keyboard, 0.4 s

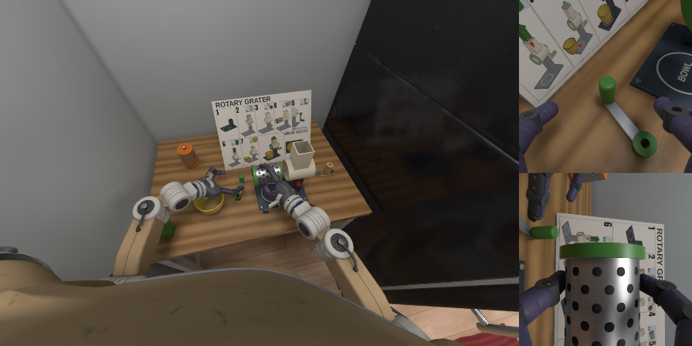R 10 502 348, -56 20 80, -2 -97 23, 60, tips 0 -41 146, 0 35 146. L -112 586 381, 57 56 61, 73 0 -68, 90, tips 0 54 146, 0 -53 147. Base. Camera 659, 0 81 58, 100 0 0

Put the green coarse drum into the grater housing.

R> d9 r1 w2 x15
